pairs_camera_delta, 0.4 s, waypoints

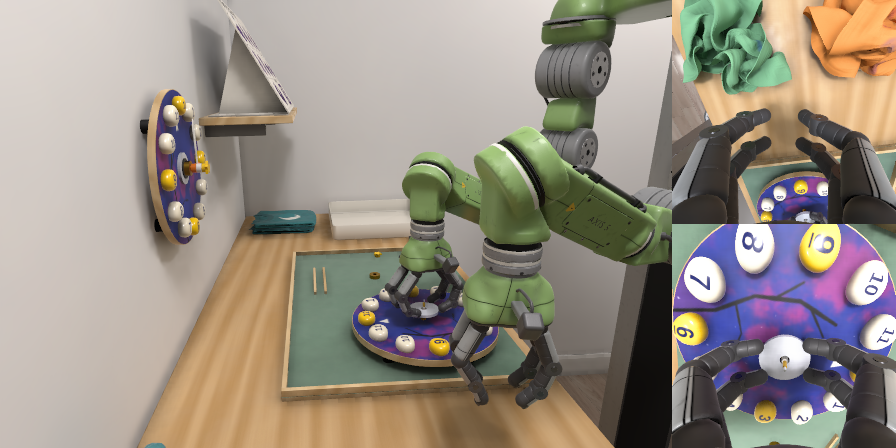R 166 164 853, 2 96 29, -93 13 -34, 38, tips 18 -27 131, 18 26 131, -18 28 131, -18 -26 130. L 192 190 535, 2 96 29, -99 -1 12, 29, tips 19 23 147, 18 -23 146, -18 -23 146, -18 22 146. Base. Camera 463, -2 -96 -29

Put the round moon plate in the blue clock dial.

R: position x=+0 y=+3 z=+1 rotation rx=-0.1 ry=+0.0 rz=+0.1 grip=-15 thumb thumb_x=+0 thumb_y=+9 thumb_z=-4 index index_x=+0 index_y=-13 index_z=-6 middle middle_x=+0 middle_y=-13 middle_z=-4 ring ring_x=+0 ring_y=+11 ring_z=-4 | L: position x=+0 y=+0 z=+0 grip=-1 thumb thumb_x=+0 thumb_y=-1 thumb_z=+0 index index_x=+0 index_y=+0 index_z=+0 middle middle_x=+0 middle_y=+0 middle_z=+0 ring ring_x=+0 ring_y=+0 ring_z=+0 | base forward=+0 left=+0 turn_left=+0.0
